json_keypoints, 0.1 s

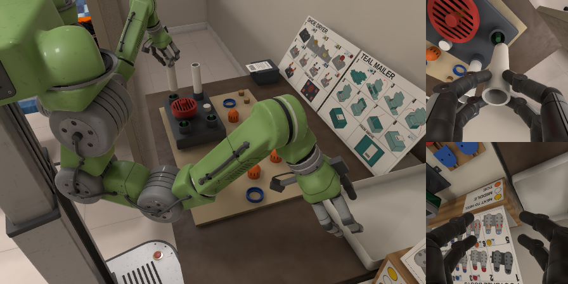R 447 -492 314, 44 -36 -82, 62 78 -1, 60, tips 18 -38 147, 18 38 147, -18 38 147, -18 -38 147. L 444 424 262, 28 13 -95, -44 90 -1, 12, tips 19 14 145, 18 -15 145, -18 -13 145, -18 13 144. Base. Camera 64 -731 839, 33 69 -65, 88 -47 -6
{"right": {"points": [393.7, -449.3, 412.7, 421.7, -523.5, 314.2, 471.6, -461.1, 313.8], "thumb": [18.4, -38.1, 146.8], "index": [18.4, 37.8, 146.5], "middle": [-18.4, 37.8, 146.5], "ring": [-18.4, -37.9, 146.5]}, "left": {"points": [410.0, 408.1, 375.9, 436.7, 438.6, 261.7, 451.1, 409.5, 261.9], "thumb": [19.2, 13.8, 144.6], "index": [18.4, -14.7, 145.2], "middle": [-18.4, -13.5, 144.7], "ring": [-18.4, 13.3, 144.1]}, "base": [0.0, 0.0, 0.000]}

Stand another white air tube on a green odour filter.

{"right": {"points": [394.7, -448.4, 412.7, 422.5, -522.6, 314.0, 472.6, -460.0, 313.7], "thumb": [18.4, -38.4, 146.9], "index": [18.4, 38.2, 146.6], "middle": [-18.4, 38.2, 146.5], "ring": [-18.4, -38.2, 146.6]}, "left": {"points": [407.4, 406.7, 368.2, 435.1, 430.1, 253.4, 443.9, 412.2, 253.6], "thumb": [18.2, -2.5, 136.8], "index": [18.9, 11.6, 131.3], "middle": [-17.9, 10.3, 132.4], "ring": [-17.9, -8.6, 133.7]}}
